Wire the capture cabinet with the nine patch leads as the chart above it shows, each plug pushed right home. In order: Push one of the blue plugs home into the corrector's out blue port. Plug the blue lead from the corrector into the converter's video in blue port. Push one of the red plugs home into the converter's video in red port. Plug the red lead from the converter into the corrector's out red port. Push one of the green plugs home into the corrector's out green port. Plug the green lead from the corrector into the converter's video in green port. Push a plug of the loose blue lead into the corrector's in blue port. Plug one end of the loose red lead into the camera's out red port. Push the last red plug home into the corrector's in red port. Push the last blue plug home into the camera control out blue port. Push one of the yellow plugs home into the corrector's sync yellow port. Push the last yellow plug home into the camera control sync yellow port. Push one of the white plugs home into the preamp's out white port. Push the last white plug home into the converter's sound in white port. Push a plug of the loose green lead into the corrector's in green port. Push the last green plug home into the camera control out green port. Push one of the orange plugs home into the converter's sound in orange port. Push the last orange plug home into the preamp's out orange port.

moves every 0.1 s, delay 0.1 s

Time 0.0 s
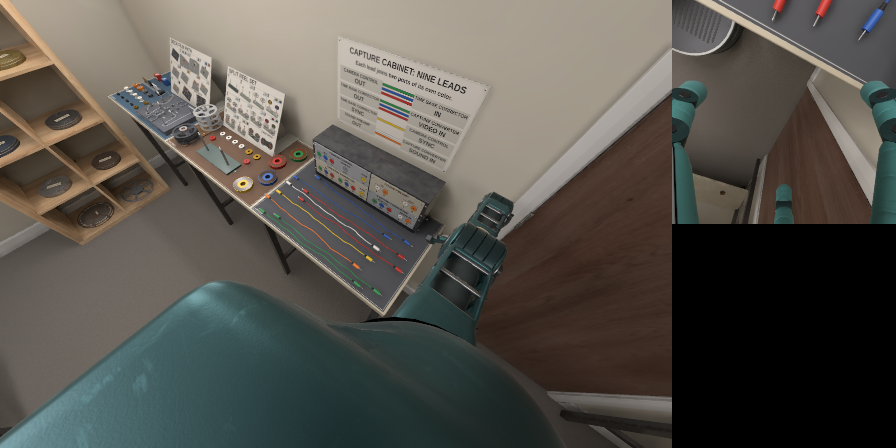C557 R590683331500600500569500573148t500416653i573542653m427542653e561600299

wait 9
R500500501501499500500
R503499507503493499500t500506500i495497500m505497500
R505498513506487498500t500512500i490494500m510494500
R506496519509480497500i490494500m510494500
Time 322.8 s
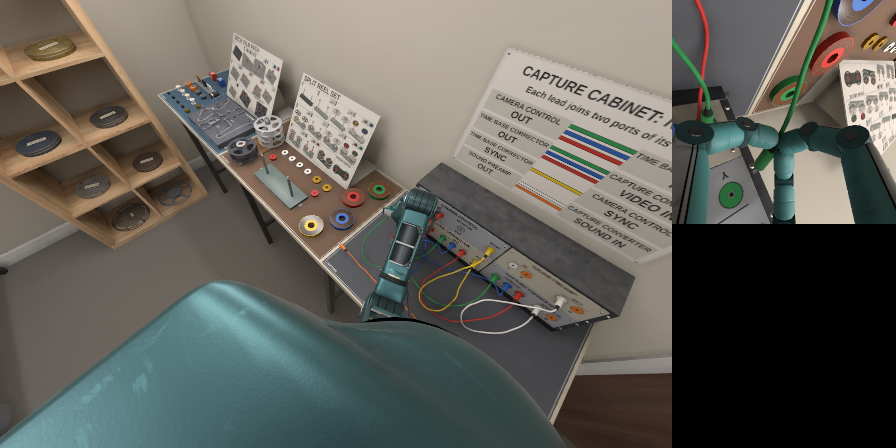C557 R552659367490563577455428553003t500485637i503502636m491505635e525639278

Ri494496495
hold
hold
R503500502501500498500
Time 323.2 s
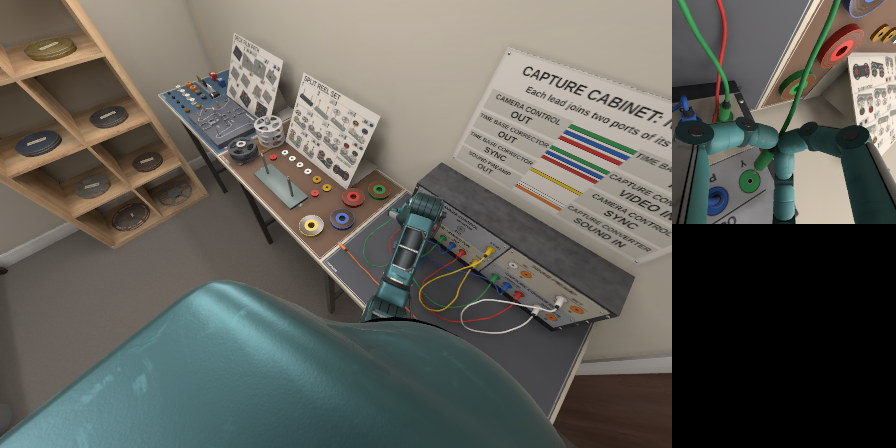C557 R553659367492563578455428553003t500485637i503502636m491505635e525640277

R506499505502500495500
R507500506
R506500506
R506500505
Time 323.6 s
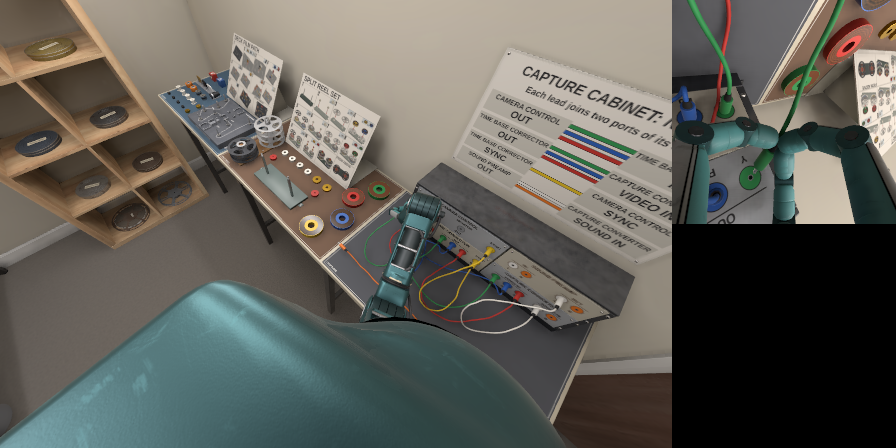C557 R556659369494562579452429552003t500485637i503502636m491505635e526639279

R505499504t500506497
R504498503i493496494m504498497
R503498502t500507496i492495493m505497496
R503498500501501499500
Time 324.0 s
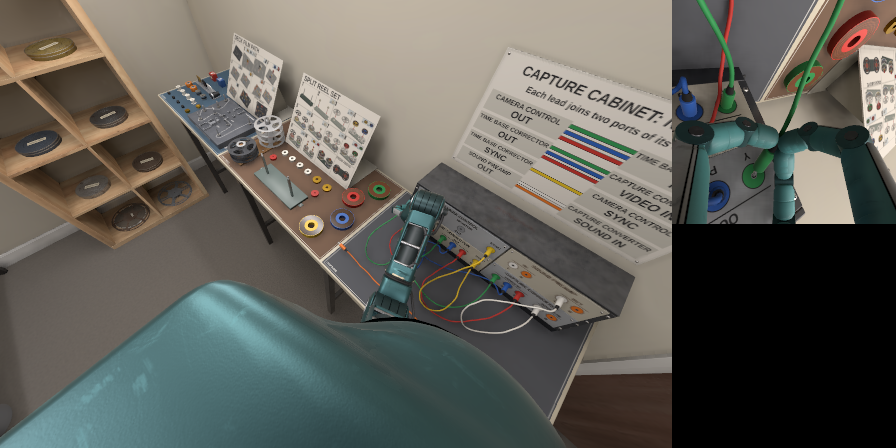C557 R557659370494562579452429552003t500485637i503502637m491505635e526638280

R503497498501502499500
R504495497501503498500
R504495496502503498500
R505494496502504498500
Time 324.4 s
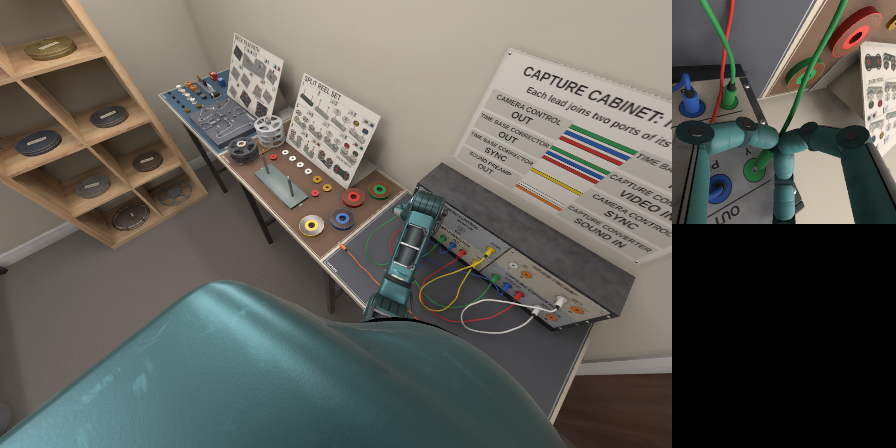C557 R558658369499560580452429552002t500485637i503502636m491505635e526639278

R505494496502504498500
R505494497502504498500
R506494498502504498500
R506496500502503498500t500505497i494496496m503498498
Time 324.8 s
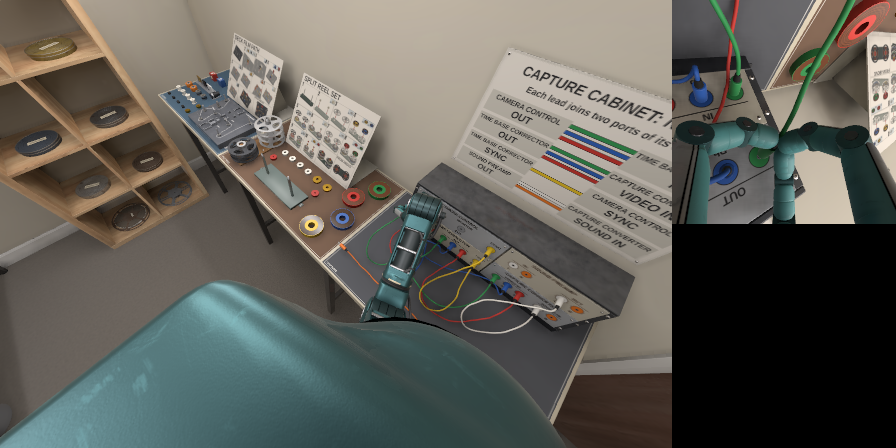C557 R559655367504558581453429553002t500485637i503502636m491505635e525640277

R506497502
R506498502t500506496i493496495
Ri492495494m505497497
Rt500507495
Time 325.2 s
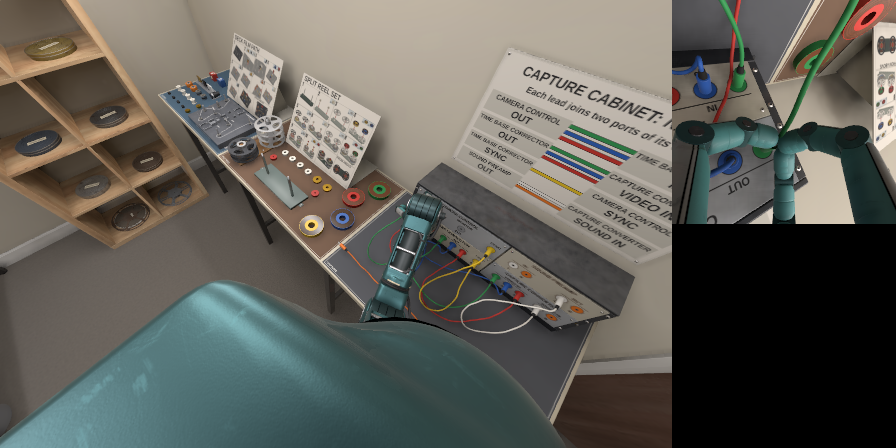C557 R561655367506557582453429553003t500485637i503502636m491505635e525640277

Rm505497496
Rt500507496
R501499500t500505497i497498496m502499498
R500499500500501498500t500500498i506503499m497502500
R501501500501507492500t500497499i512507500m494504501
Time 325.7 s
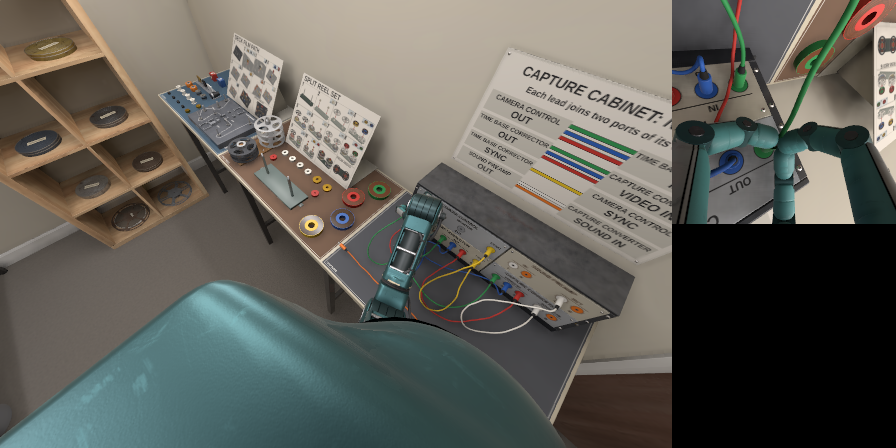C557 R561655367507557582453429553003t500485637i503502636m491505635e524640276

R503502501503514485500t500496500i513508501m494504502
R502502501503516481500i512507501
R502501501503517481500t500497501i505503501
R503503502503517481500
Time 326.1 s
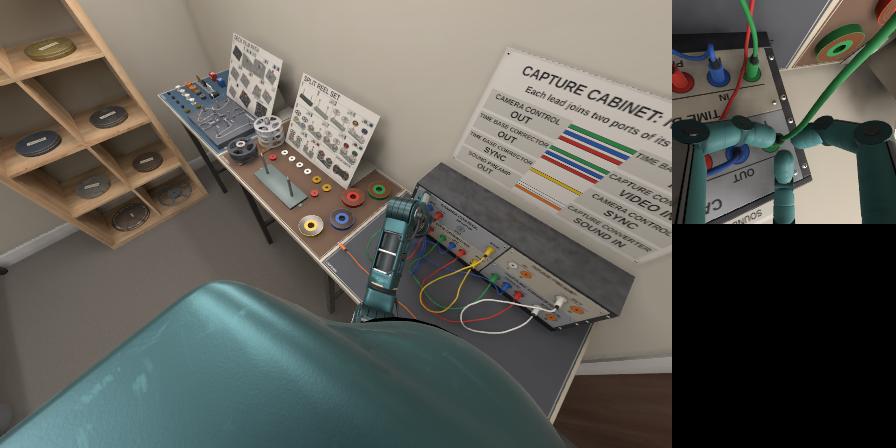C557 R562655368534550580449438560020t500482637i516509636m485509636e517643274

R504503503503517481500
R504502503504517481500i499499500
R503501502504515482500t500503500i497499500m502499500
R503501502505509485500t500503499i497498499m502499499
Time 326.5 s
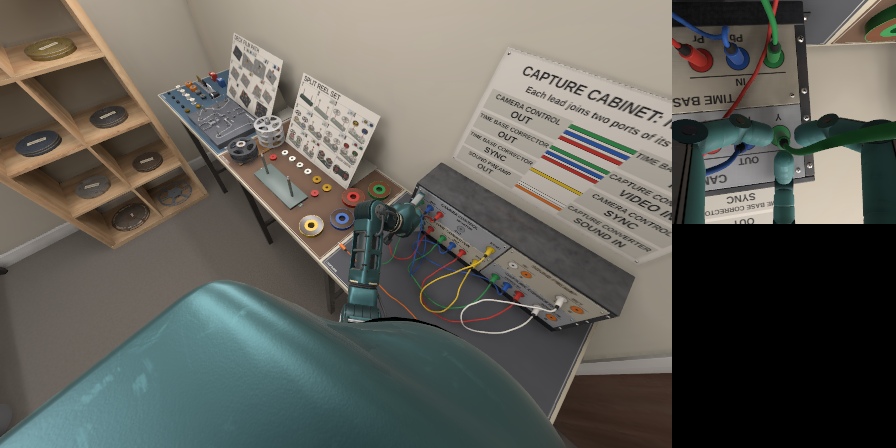C557 R565656368568529568450450571021t500481637i516509637m484509636e511642277

R503500503507504490500t500507496i492495495m508495495
R503500502505501495500t500504500i496498500m504498500
Rt500504501i497498501m503498501
Rt500501500i498499500m502499500
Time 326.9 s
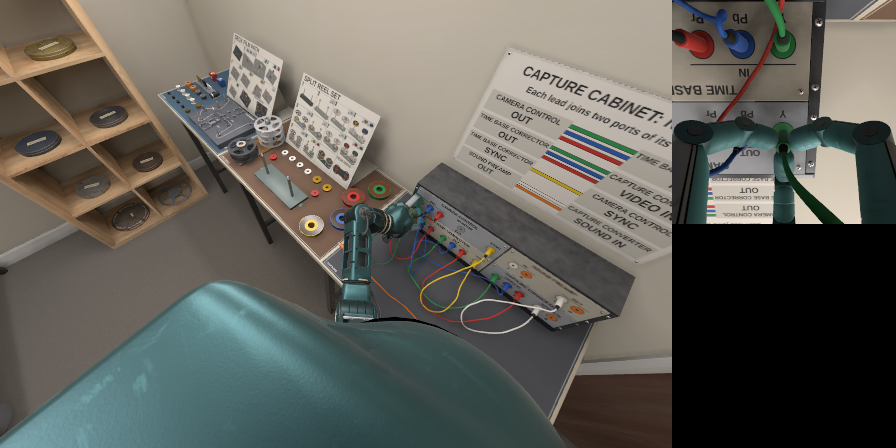C557 R566655369572518567447451569010t500486635i511507635m489506635e511642277

Rt500509493i487492490m513493490
Rt500517486i478487479m521488480
Rt500516488i479488481m521488481
Rt500516488i479488480m522487480
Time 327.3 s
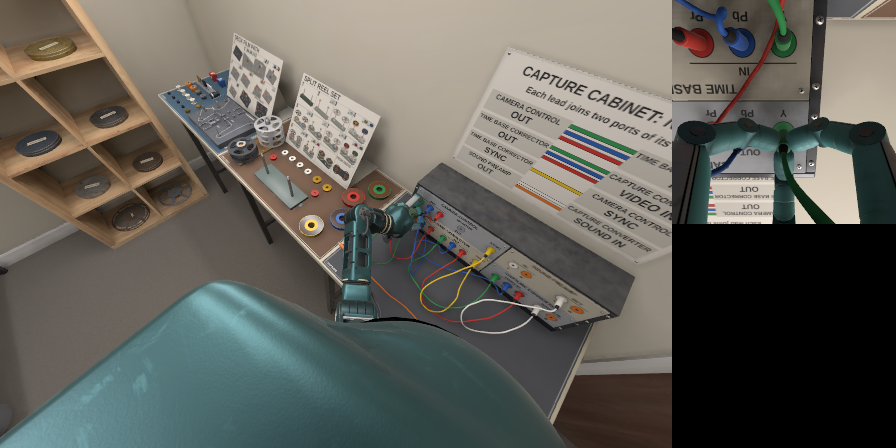C557 R566655369572517567447451569008t500488635i510506635m489506635e511642277

R501503500t500517487i477487478m523486478
R502503500i477487477m524486477
R503503502
R505503503t500518486
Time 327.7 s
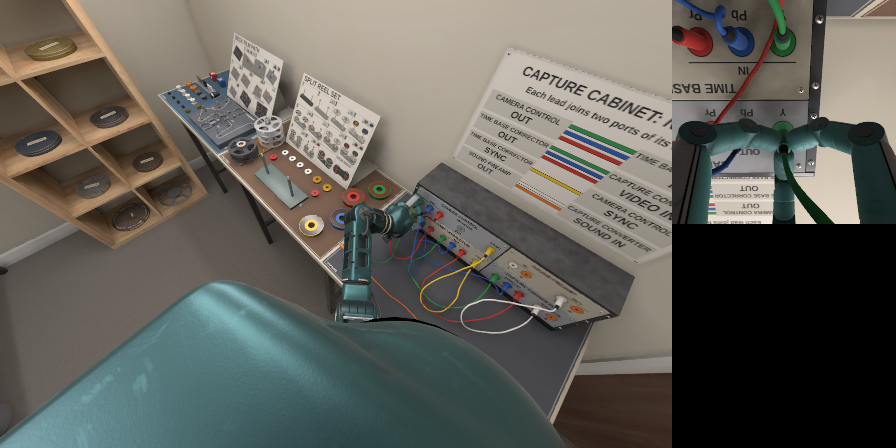C557 R566655370572517567447451569008t500488635i510506635m489506635e511642278

R507503505
R509503507
R510504508
R511504509
